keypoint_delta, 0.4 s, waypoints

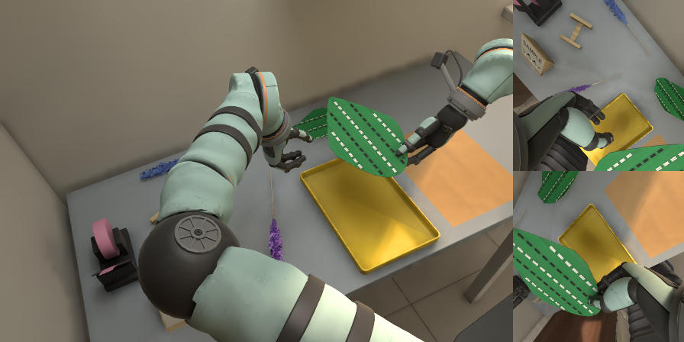R 210 570 488, -87 15 -46, 14 99 7, 0, tips 13 34 104, 18 42 105, 3 44 105. L 37 565 510, 72 53 45, 47 -85 25, 24, tips 12 -21 104, 18 -57 106, 4 -58 105. Base. Camera 1569, -6 77 63, 100 8 0

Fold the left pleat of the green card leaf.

R500500500500500500500500500t501511497i499493498m500497499 L523529451524437493537455508t500500500i500500500m500500500 B500500500
